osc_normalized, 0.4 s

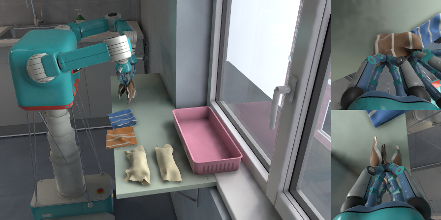R 379 18 147, 6 17 -98, -46 88 13, 1, tips 0 -9 125, 9 0 125, 0 5 123, -6 0 123. L 400 92 147, -8 -19 -98, 46 -88 13, 3, tips 0 8 125, 7 0 123, 0 -9 124, -8 0 123. Base. Camera 376 -1494 768, 12 88 -47, 99 -15 -1

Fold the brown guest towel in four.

[0.057, -0.035, 0.002, 0.005, 0.009, 0.326, 1.00, 0.000, 0.000, 0.000, 0.000, 0.000, 0.000, 0.000, 0.000, 0.000, 0.000, 0.000, 0.000, -0.047, 0.007, 0.000, 0.013, -0.004, 0.329, 1.00, 0.000, 0.000, 0.000, 0.000, 0.000, 0.000, 0.000, 0.000, 0.000, 0.000, 0.000, 0.000, 0.000, 0.000, 0.000]
